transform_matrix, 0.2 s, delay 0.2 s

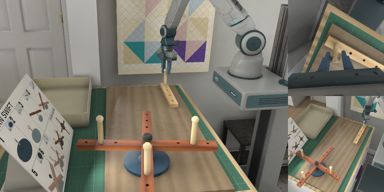R 392 -252 914, 1 0 -100, -53 84 -1, 29. Base. Camera 734 1203 1418, -14 -91 -40, -99 14 1
matrix: -0.845 -0.535 0.007 0.392 -0.535 0.845 -0.003 -0.252 -0.004 -0.006 -1.000 0.914; gripper: 0.029
base: 0.000 0.000 0.000

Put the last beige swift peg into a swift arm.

matrix: -0.845 -0.535 0.007 0.392 -0.535 0.845 -0.003 -0.252 -0.004 -0.006 -1.000 0.920; gripper: 0.021
